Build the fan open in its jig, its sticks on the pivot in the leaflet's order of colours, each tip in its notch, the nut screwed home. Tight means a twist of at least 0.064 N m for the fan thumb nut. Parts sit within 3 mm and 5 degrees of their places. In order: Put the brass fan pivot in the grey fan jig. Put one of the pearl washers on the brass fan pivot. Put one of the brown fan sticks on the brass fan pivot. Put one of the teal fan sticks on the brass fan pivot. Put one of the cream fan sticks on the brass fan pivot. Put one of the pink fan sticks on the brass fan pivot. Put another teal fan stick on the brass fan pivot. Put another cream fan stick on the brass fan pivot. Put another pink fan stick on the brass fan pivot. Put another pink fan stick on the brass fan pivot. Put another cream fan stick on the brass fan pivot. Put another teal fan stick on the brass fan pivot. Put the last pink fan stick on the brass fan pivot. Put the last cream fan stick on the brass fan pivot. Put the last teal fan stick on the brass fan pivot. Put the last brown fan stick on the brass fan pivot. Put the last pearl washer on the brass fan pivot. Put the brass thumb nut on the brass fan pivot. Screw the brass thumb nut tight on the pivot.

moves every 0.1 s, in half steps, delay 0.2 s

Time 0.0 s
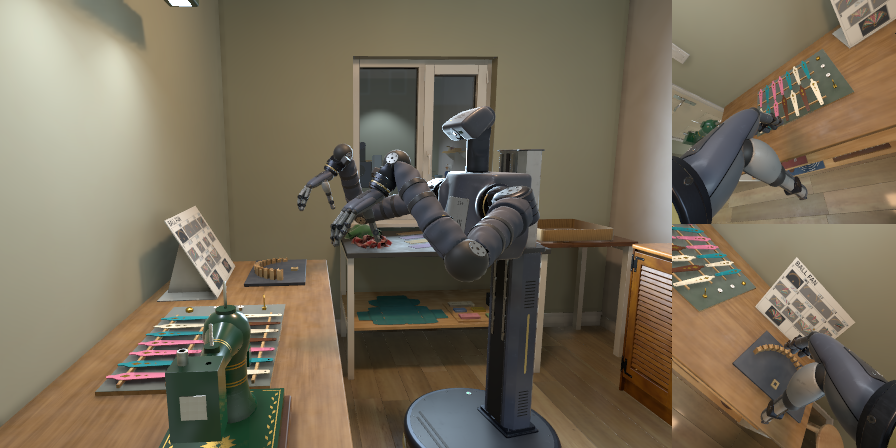C509 R482545643500600500403500475096t515488623i521606624m504606625r487607622l472604602e528558695 L513553525500600500597500525096t515512623i521394624m504394625r487393622l472396602e572557482

hold
R500496500 L500496500
R500486500e500486500 L500486500e500486500
R500472500e500472500 L500472500e500472500
R502458499e499460498 L500458500e500460500
R503450500e497452497 L503450500e497454500
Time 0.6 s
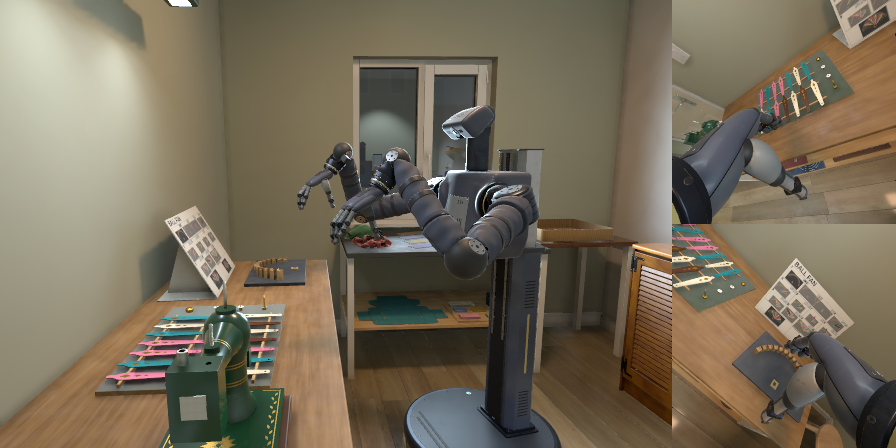C509 R482543643500600500403500475096t515488623i521606624m504606625r487607622l472604602e528557695 L513551525500600500597500525096t515512623i521394624m504394625r487393622l472396602e572556482

R500450500e499454498 L501450502e497454500
R500454500e499456498 L500454500e498456501
R500454500e500456500 L500454500e500456500
R500458500e501456502 L500458500e502456499
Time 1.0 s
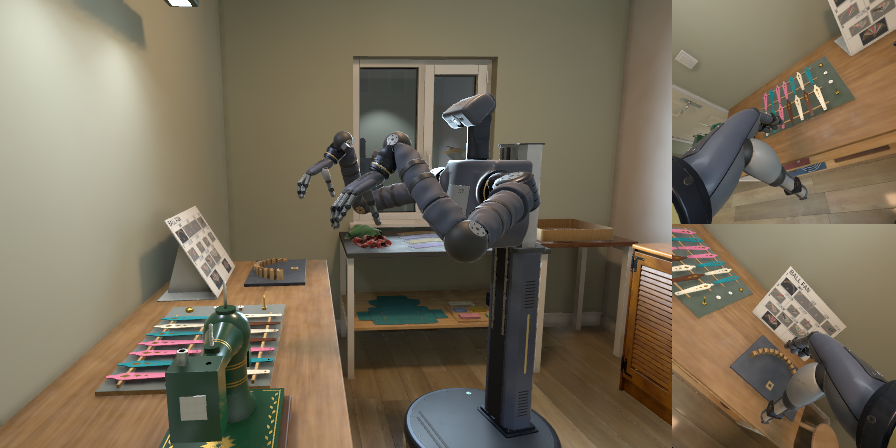C509 R482532643500600500403500475096t515488623i521606624m504606625r487607622l472604602e527547694 L513540526500600500597500525096t515512623i521394624m504394625r487393622l472396602e571546482

R500458500e501456502 L500458500e500456500
R500456500e500456500 L502456499e500458500
R500456500e500458500 L500456500e500458500
R500458500e500460500 L500458500e500458500
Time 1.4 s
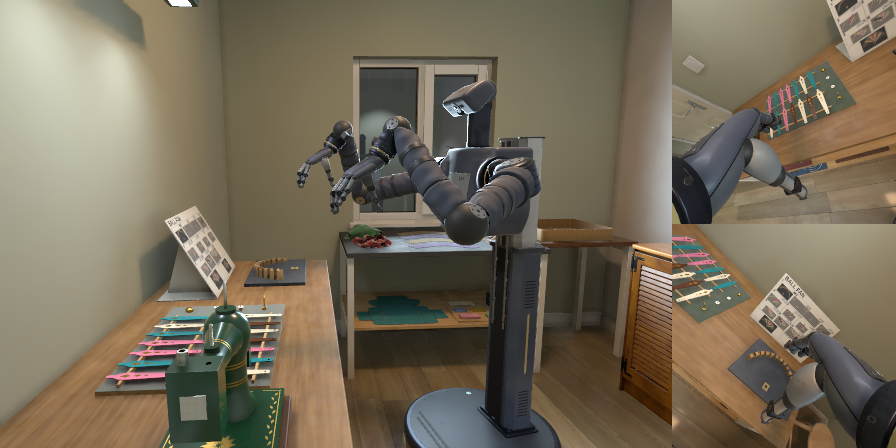C509 R482523643500600500403500475096t515488623i521606624m504606625r487607622l472604602e527537694 L513531525500600500597500525096t515512623i521394624m504394625r487393622l472396602e571536482

R501460502e501460502 L500460500e502460499
R501464502e503462503 L500464500e503462497
R500474500e505470503 L500474500e506470498
Re504484502
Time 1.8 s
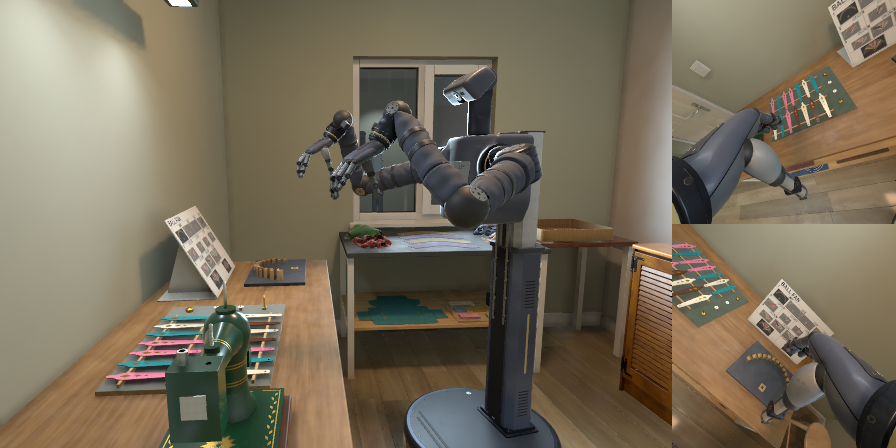C509 R482513643500600500403500475096t515488623i521606624m504606625r487607622l472604602e527528694 L513522525500600500597500525096t515512623i521394624m504394625r487393622l472396602e571527482

L500498500
R500500500 L500500500
hold
hold
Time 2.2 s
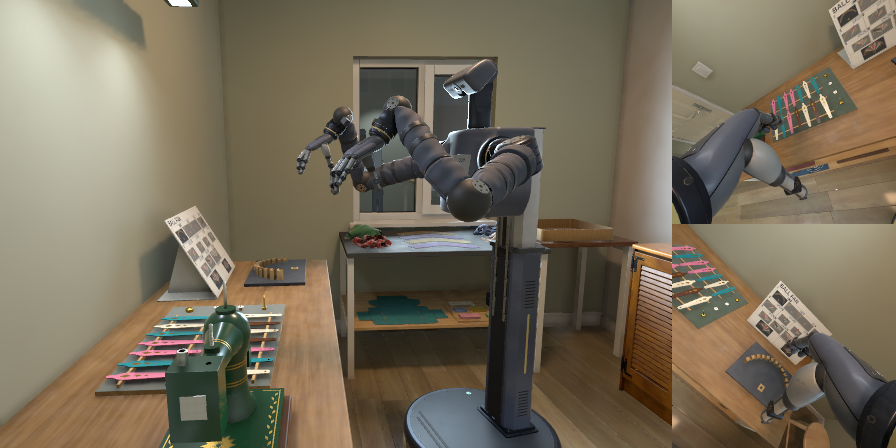C509 R482511643500600500403500475096t515488623i521606624m504606625r487607622l472604602e528524695 L513520525500600500597500525096t515512623i521394624m504394625r487393622l472396602e572523482

hold
B500500506
B500500519
R500498497 L500500497 B500500536
R500498494 L503500495 B500500550
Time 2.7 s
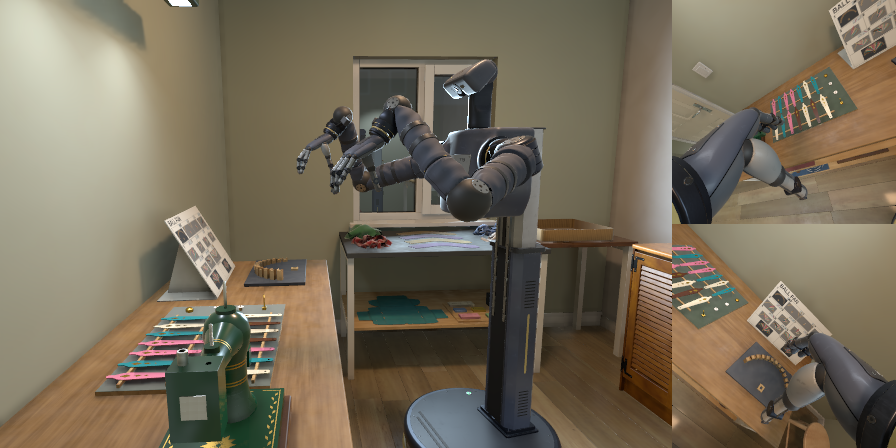C509 R482511643500600500403500474096t515488623i521606624m504606625r487607622l472604602e528524695 L513519525500600500597500526096t515512623i521394624m504394625r487393622l472396602e572523482

R502498493 B500500561
R500498494 L502500496 B500500568
L502498499 B500500570
B500500569
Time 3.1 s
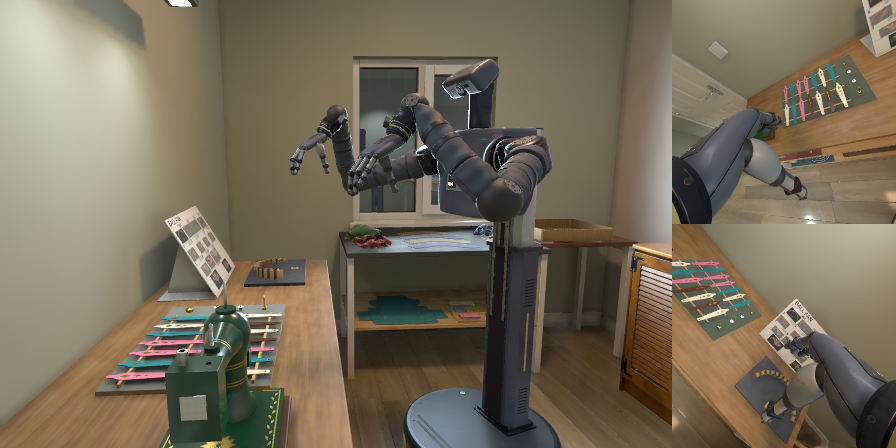C509 R478511622500600500408500461096t515488623i521606624m504606625r487607622l472604602e516524680 L525519510500600500592500539096t515512623i521394624m504394625r487393622l472396602e590523475

B500500564
B500500555
B500500543
R501500504 B500500528
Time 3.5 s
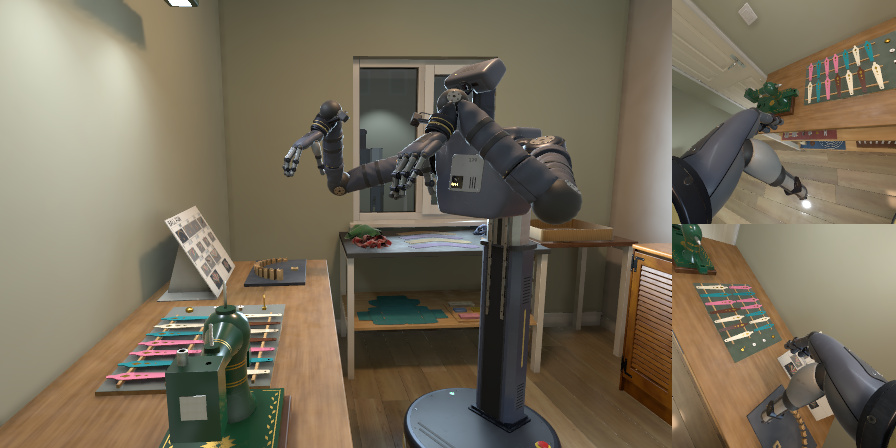C509 R477511590500600500418500443096t515488623i521606624m504606625r487607622l472604602e502524655 L546519491500600500582500557096t515512623i521394624m504394625r487393622l472396602e617523471

R500500506 L497500503 B500500513
R498500507 L495500504 B505500504
B515500505
B527500510
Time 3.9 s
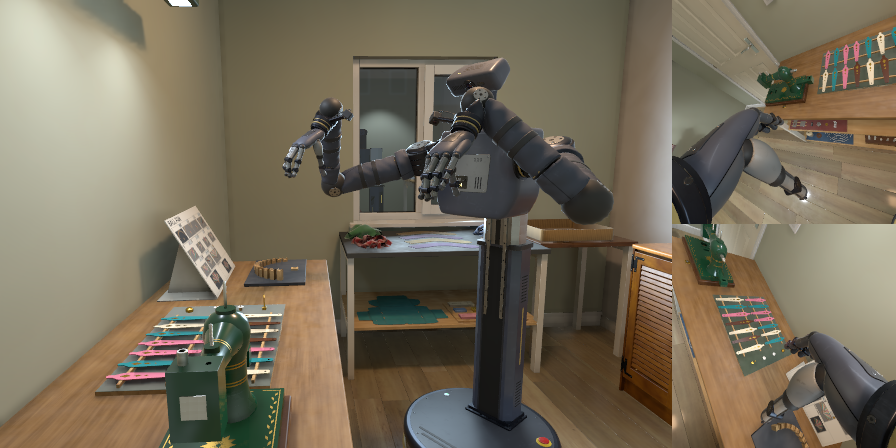C509 R479511577500600500424500436096t515488623i521606624m504606625r487607622l472604602e497524643 L557519484500600500576500565096t515512623i521394624m504394625r487393622l472396602e629523470

B538501516
B548501520
R496502493 B555501523
B561501525
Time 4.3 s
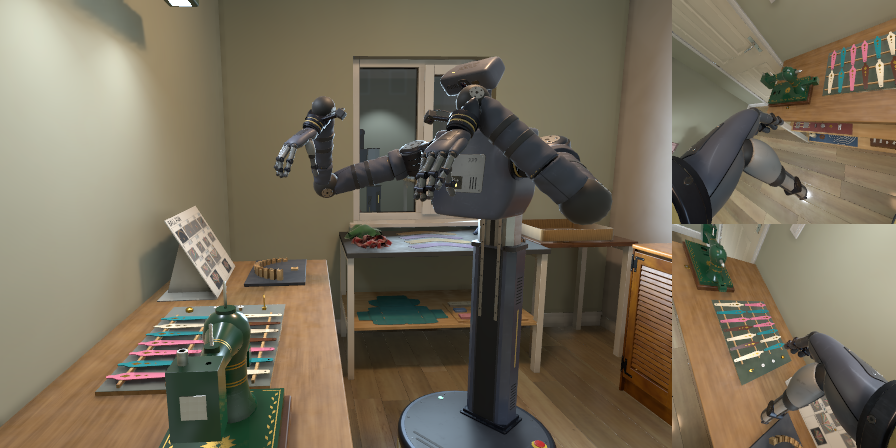C509 R472511566500600500425500433096t515488623i521606624m504606625r487607622l472604602e488524633 L553519476500600499574500567096t515512623i521394624m504394625r487393622l472396602e625523464

B564502527
R500500497 B566502528
B565502527
B561501524
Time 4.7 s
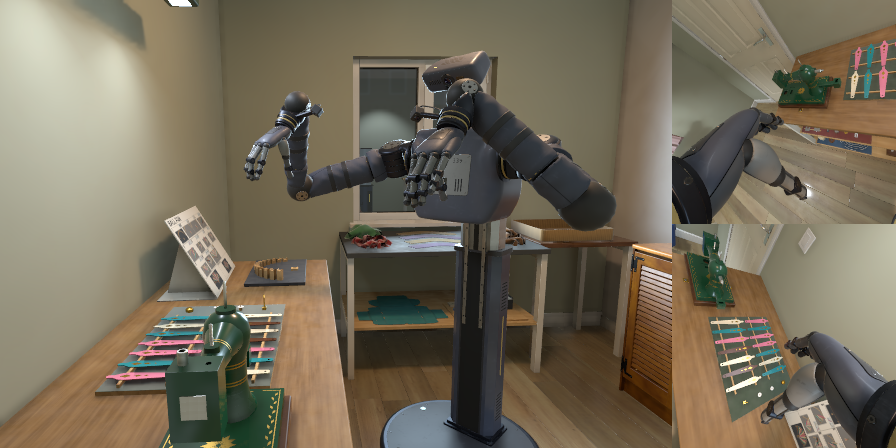C509 R455511537500600500431500428096t515488623i521606624m504606625r487607622l472604602e467524605 L543519453500600500569500572096t515512623i521394624m504394625r487393622l472396602e616523446

B555501522
B548501521
B539501518
R504498505 B529500511
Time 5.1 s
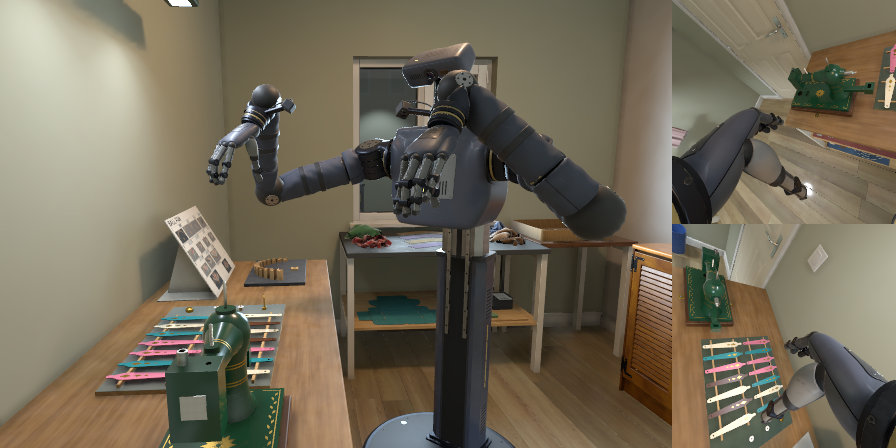C509 R441511505500600500436500423096t515488623i521606624m504606625r487607622l472604602e448524575 L534520428501600500563500577096t515512623i521394624m504394625r487393622l472396602e608523428

B518500506
hold
hold
hold
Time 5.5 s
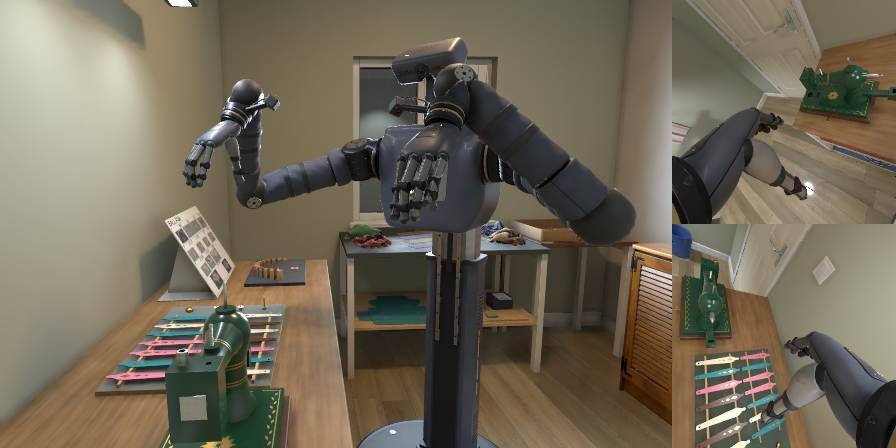C509 R435512489500600501439501420096t515488623i521606624m504606625r487607622l472604602e439524559 L531520415501600500560499580096t515512623i521394624m504394625r487393622l472396602e605523419

hold
hold
hold
hold
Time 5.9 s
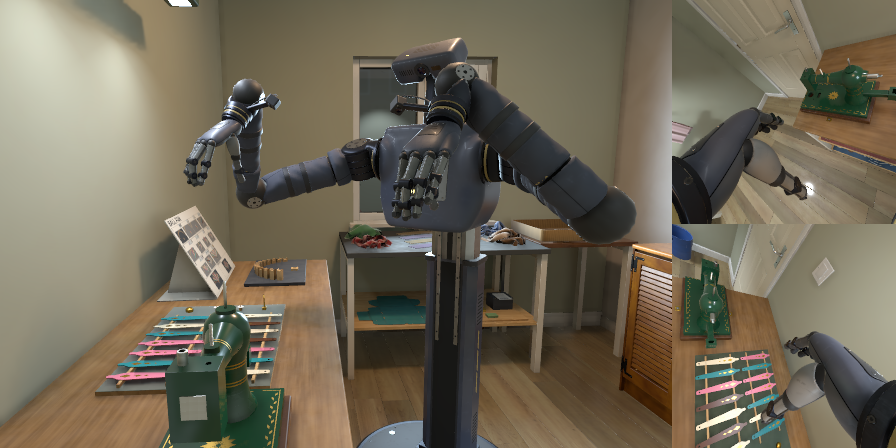C509 R435511490500600500440500420096t515488623i521606624m504606625r487607622l472604602e439524559 L532519417500600500560500580096t515512623i521394624m504394625r487393622l472396602e605523419

hold
hold
Ri499500500m500490500r500497501
Ri497500500m500466493r500476499l501488505
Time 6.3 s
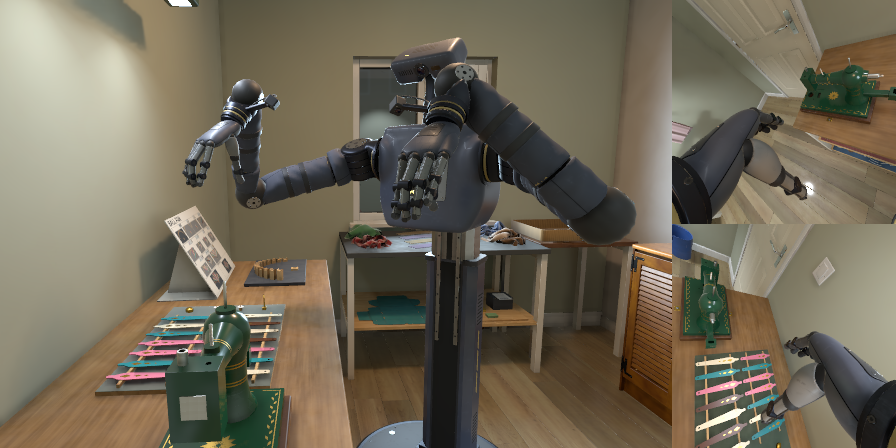C509 R435511490500600500440500420096t515488623i521606624m504606625r487607622l472604602e439524559 L532519416500600500560500580096t515512623i521394624m504394625r487393622l472396602e605523419

Ri495500500m501445471r501442481l505457504
Ri495500500m502452457r502441455l507438480
Rm502474462r503463450l505451456
Rm501493480l503479459
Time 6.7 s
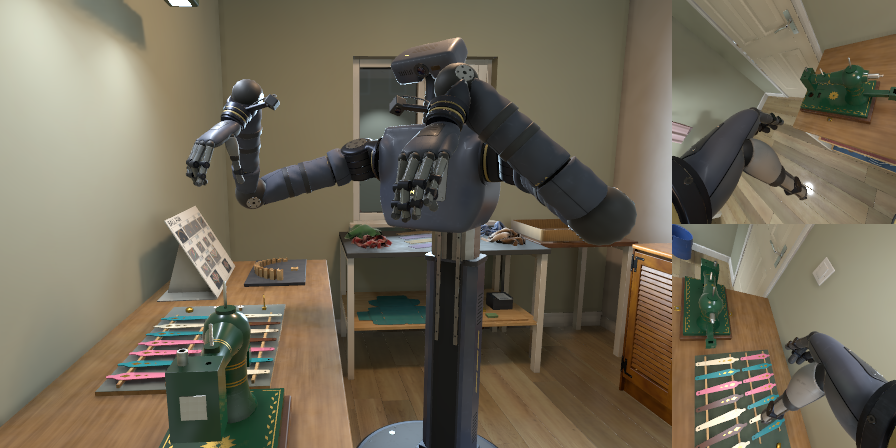C509 R435511490500600500440500420084t515488623i518605624m505569616r487576619l474587608e439524559 L532519416500600500560500580096t515512623i521394624m504394625r487393622l472396602e605523419

Rm500498493r501499489l501498479
Rm500500495l500501492
Rm500500496r500500498
Rr500501496l500501497
